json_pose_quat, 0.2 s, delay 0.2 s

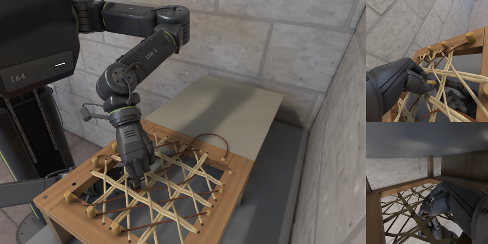R 492 -85 868, 74 -25 63, 51 82 -28, 0, tips 13 32 104, 14 47 106, 5 38 53, -9 36 47, -18 35 43. L 499 -80 898, 14 1 -99, -77 63 -11, 1, tips 12 -29 105, 13 -50 105, 5 -37 55, -8 -35 49, -18 -34 44. Base. Camera 731 -315 1261, -39 73 -56, 87 49 3
{"right": {"position": [0.492, -0.085, 0.868], "rotation": [0.850, -0.009, 0.431, -0.302], "gripper": 0.000, "thumb": [0.013, 0.032, 0.104], "index": [0.014, 0.047, 0.106], "middle": [0.005, 0.038, 0.053], "ring": [-0.009, 0.036, 0.047], "little": [-0.018, 0.035, 0.043]}, "left": {"position": [0.499, -0.080, 0.898], "rotation": [0.067, -0.429, 0.901, -0.028], "gripper": 0.001, "thumb": [0.012, -0.029, 0.105], "index": [0.013, -0.050, 0.105], "middle": [0.005, -0.037, 0.055], "ring": [-0.008, -0.035, 0.049], "little": [-0.018, -0.034, 0.044]}, "base": [0.000, 0.000, 0.000]}

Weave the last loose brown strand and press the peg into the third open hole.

{"right": {"thumb": [0.015, 0.041, 0.102], "index": [0.015, 0.038, 0.102]}, "left": {"gripper": 0.000, "thumb": [0.013, -0.040, 0.101], "index": [0.015, -0.041, 0.102], "middle": [0.005, -0.038, 0.053], "ring": [-0.008, -0.036, 0.047], "little": [-0.017, -0.034, 0.043]}}
